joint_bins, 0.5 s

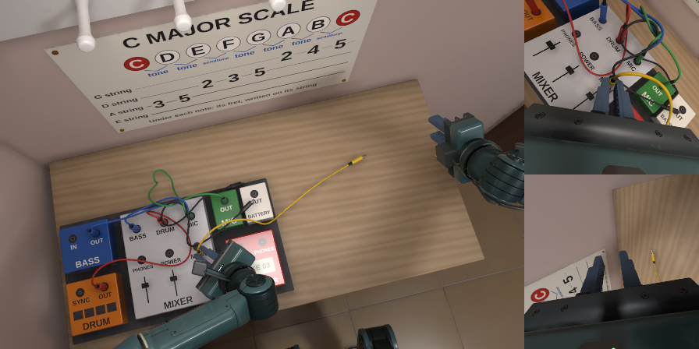R joints 106 54 -96 107 -116 67 -38, 584 -239 231, 70 1 -71, -70 -12 -70, 26. L joints 109 45 -121 126 -127 93 -55, 465 266 110, 53 46 -71, 66 -75 1, 9. Torso joints 386. Base. Camera 347 155 1039, 27 -5 -96, -23 -97 -1

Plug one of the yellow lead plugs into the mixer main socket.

128 128 128 128 128 128 128 59 126 129 127 117 125 120 120 0 128 128 128 128
